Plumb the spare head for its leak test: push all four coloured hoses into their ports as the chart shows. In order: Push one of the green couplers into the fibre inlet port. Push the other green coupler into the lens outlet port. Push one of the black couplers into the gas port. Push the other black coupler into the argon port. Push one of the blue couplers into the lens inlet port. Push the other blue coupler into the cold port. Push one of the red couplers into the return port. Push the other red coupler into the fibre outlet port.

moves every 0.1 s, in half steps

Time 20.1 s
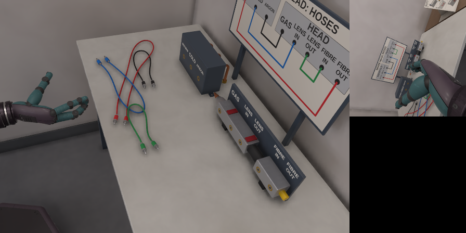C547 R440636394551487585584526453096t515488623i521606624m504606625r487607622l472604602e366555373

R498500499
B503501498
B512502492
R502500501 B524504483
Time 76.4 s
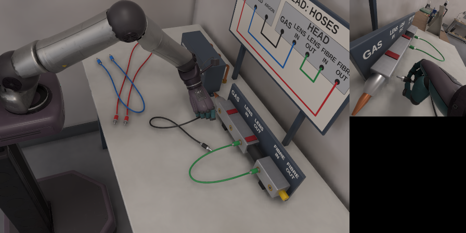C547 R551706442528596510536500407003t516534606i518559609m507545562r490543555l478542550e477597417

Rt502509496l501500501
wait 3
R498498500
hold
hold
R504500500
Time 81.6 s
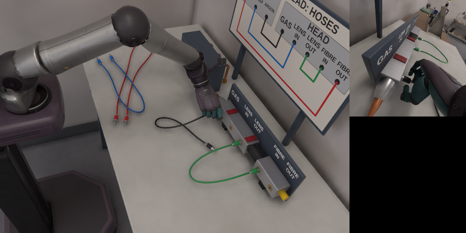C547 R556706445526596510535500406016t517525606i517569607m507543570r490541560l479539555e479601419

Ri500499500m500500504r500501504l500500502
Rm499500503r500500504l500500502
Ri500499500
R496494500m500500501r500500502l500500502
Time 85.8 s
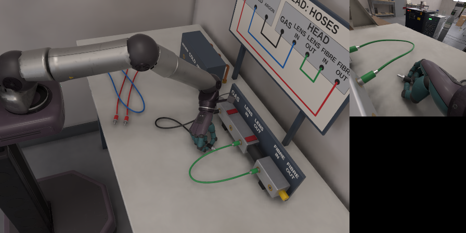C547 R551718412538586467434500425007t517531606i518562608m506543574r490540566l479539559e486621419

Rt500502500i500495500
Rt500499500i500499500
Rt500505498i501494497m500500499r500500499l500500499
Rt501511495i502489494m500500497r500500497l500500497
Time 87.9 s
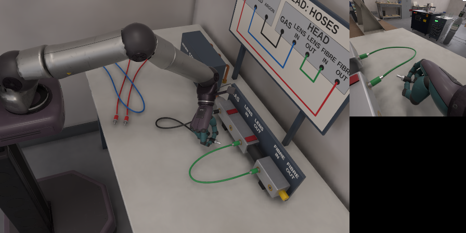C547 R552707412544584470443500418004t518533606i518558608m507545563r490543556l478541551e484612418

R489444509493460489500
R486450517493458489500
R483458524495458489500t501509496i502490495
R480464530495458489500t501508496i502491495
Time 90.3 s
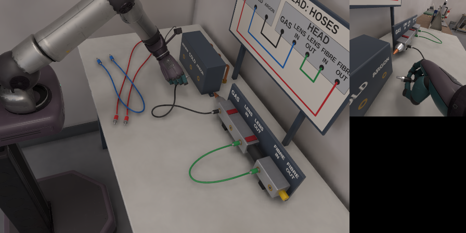C547 R527702486541590517540499409003t516534606i519558608m507545563r490543556l478541551e468593443

R539528527491512525500
R536520516494508519500
R523510507
R510502501500502504500
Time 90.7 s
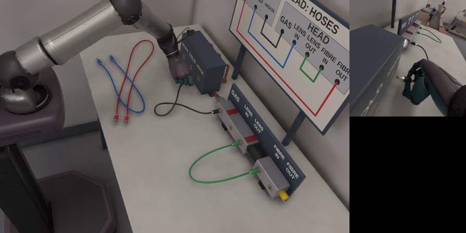C547 R532706489531594512536500407003t516534606i519558608m507545563r490543556l478541551e473603446

hold
hold
Rt502509496i501490495
Rt503511495i502488494
Rt503512494i503487493
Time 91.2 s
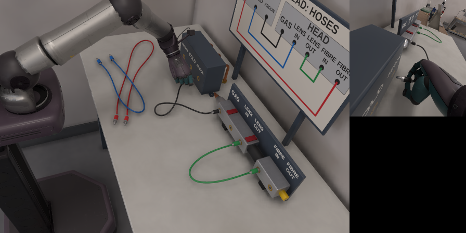C547 R532706489531594512536500407003t516534606i519558608m507545563r490543556l478541551e473603446

R500498498t503511495i502488494
Rt503513494i498487493
Rt503508496i495492495m500501499l500501500
Ri499490495
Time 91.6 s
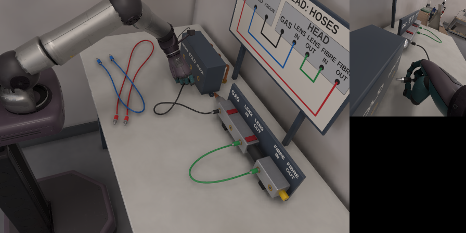C547 R533706489531594512536500407003t515534606i521558609m507545563r490543556l478542551e473603446

hold
hold
hold
R500498496500506500500
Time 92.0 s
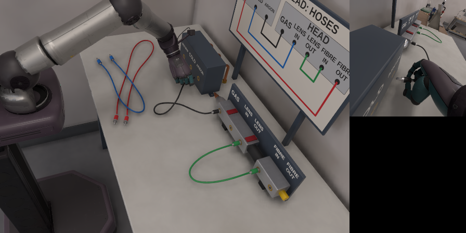C547 R533706489531594512536500407003t515534606i519559609m507546562r490543556l478542551e473603446

R502498496500512498500
R504498498502518496500
R504496498502520496500
R504496498502518496500
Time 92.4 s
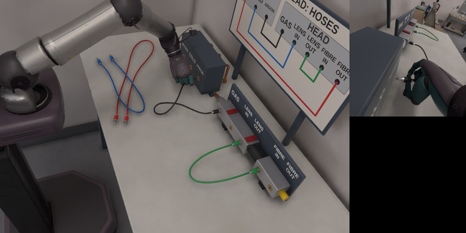C547 R533706489534594510527500404003t515534606i519559609m507546562r490543556l478542551e473605448

R502496498500514496500
R502498498500508498500
hold
hold
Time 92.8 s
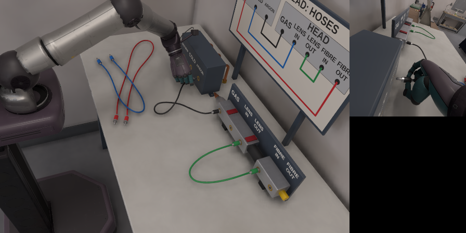C547 R534706489535593508521500402003t515534606i519559609m507546562r490543556l478542551e473606449

hold
R498498498
R500500498
R502502498
R504502498
R506500501
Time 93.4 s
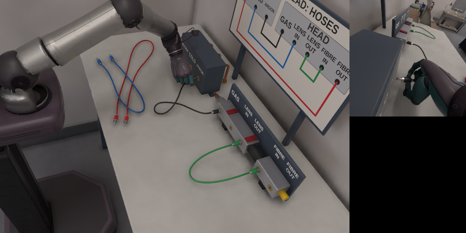C547 R535706489535593508521500402003t515534606i519559609m507546562r490543556l478542551e473607449

R506498501
R506498501
R506498501500502500500
R506498501500504500500
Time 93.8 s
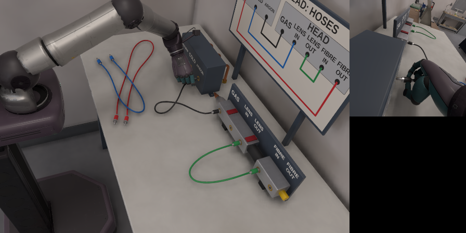C547 R536706489535593508521500402003t515534606i519559609m507546562r490543556l478542551e474608449

R504498502500506502500
R502498500
hold
Rt504510496i502487493
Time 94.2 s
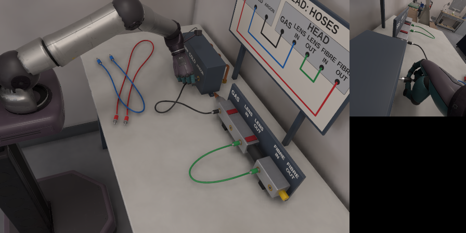C547 R536706490534594507519500402003t515534606i519559610m507546562r490543556l478542551e474609450

Rt504512494i502486491
Rt504513493i501484490
Rt504515492i500483489
R498498498t504514493i503484490
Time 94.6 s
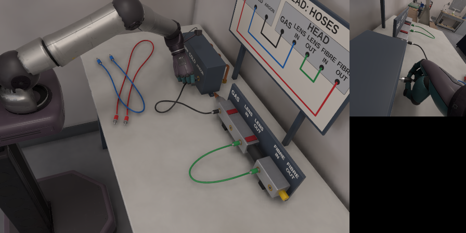C547 R536706490534594507519500402003t515534606i518558609m507546562r490543556l478542551e474610450

Rt504509496i502489494
R500496500500504500500t504508496
R500496504500508504500
R502496504500510504500
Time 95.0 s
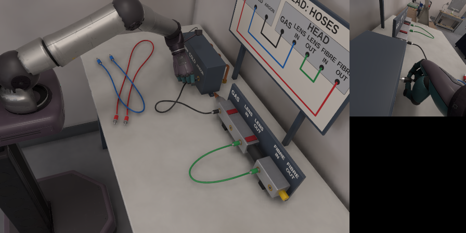C547 R536706490534594506517500401003t515534606i518559609m507546562r490543556l478542551e474610451

R502496504500510504500t504509496
R504496504500508502500t504511495i503487492
R508496503t504513494i503485491
R509498505500504500500t504514493i502484490
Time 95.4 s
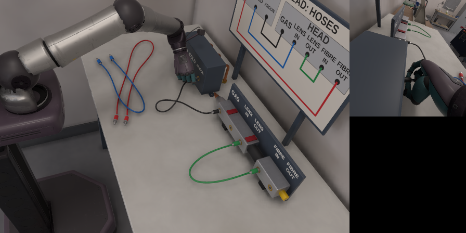C547 R537706491532595503512500401003t515535606i521558609m507546562r490543556l478542551e474613452

R513498506500506500500t505516492i501482489
R513498506500508500500t505517490i502481487
R515496506500510500500
R515496506500510498500
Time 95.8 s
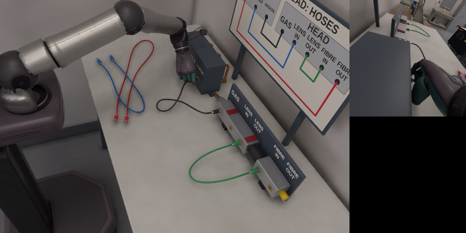C547 R538706491532595502507499400002t513535605i518559609m507546562r490543556l478542551e474616454

R515496506500510498500
R515496506500508498500
hold
hold
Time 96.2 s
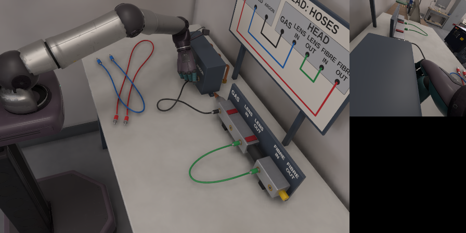C547 R539706492533595500502499400002t512536605i518559609m507546562r490543556l478542551e474619456

hold
R500494498502490500500
R495494493502480500500
R489494491502476500500
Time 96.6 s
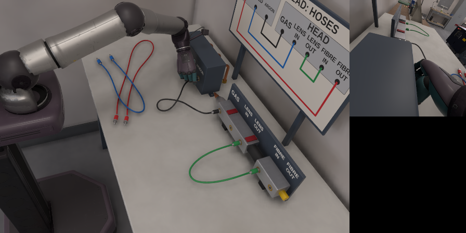C547 R539706492533595502507499400002t513535605i518559609m507546562r490543556l478542551e474617454

R487494490500478500500
R487496492500486500500
R489496493
hold
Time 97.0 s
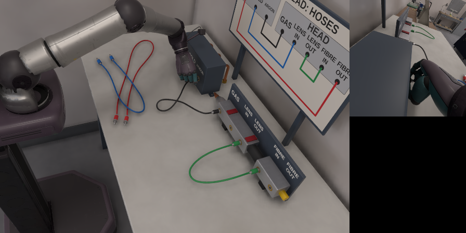C547 R539706491533594505517499401003t516534606i519558609m507546562r490543555l478542551e474612452

hold
hold
R494498497t503516491i503484489m500499501r500500501l501499501
R496498498t502507496i501493495m500499505r500500503
R498500500t502497500i499505498m500498509r500498508l501497505
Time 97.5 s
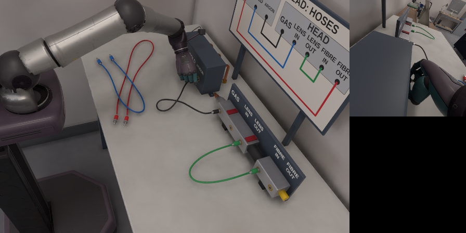C547 R539706491532595505517499401003t516534606i518559609m507544565r490542557l479541552e474612452

Rt502493502i499509499m500500508r500498506l501498508
Rt502492502i499509499m500500506
R500498498t500494501i499506500m500500504r500500504
Rt500498499i500502500r500500504
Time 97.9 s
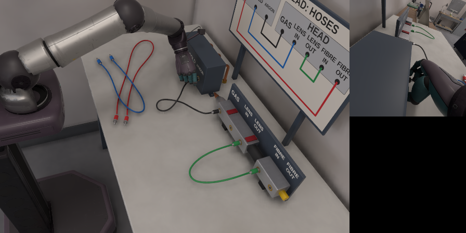C547 R538706492532595505517499401016t517526608i517569608m507544574r490540564l479539559e474613452

Ri500499500r500500505
Rr499500504
Rr499500503
hold
R496496498
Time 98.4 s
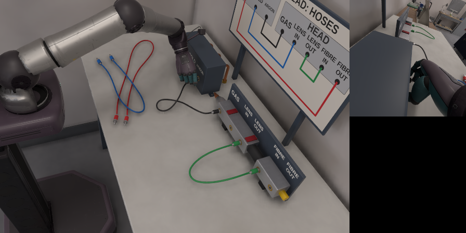C547 R539706492532595505517499401015t517526607i517567608m507544574r490540569l479540559e474613452

R485478494
R470456495500498500500
R444434500500488498500r501500499
R421428507500476496500r501500498
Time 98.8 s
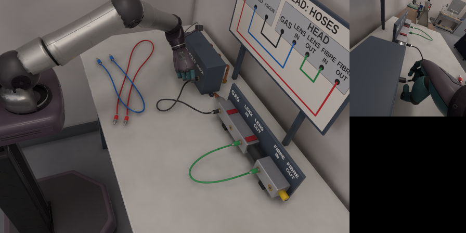C547 R534700491533594506519499402015t518526607i517567608m507544574r490540569l479540559e472606450

R401438519503458492500
R390454530505444489500r500500498
R381470537505436489500
R379480541507432489500
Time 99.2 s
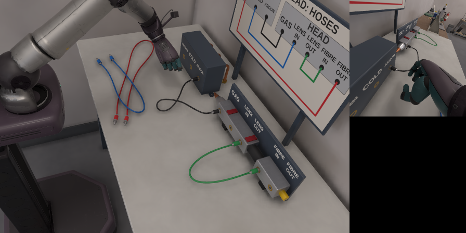C547 R516691497535592518548499412015t517526607i517567608m507544574r490540567l479539559e464588445

R379486541507432489500
R379492541509430491500
R379496541511432491500
R379500541513432493500e471468491
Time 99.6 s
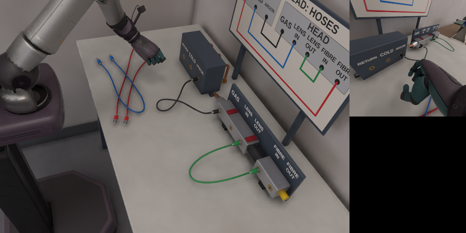C547 R495689505529588537579499439015t517526607i517567608m507544574r490540566l479539559e455579443

R380502543513430495500e481478494
R382506543513430495500e490488497
R383514541514430498500e500500502
R384522543516430498500e513516506
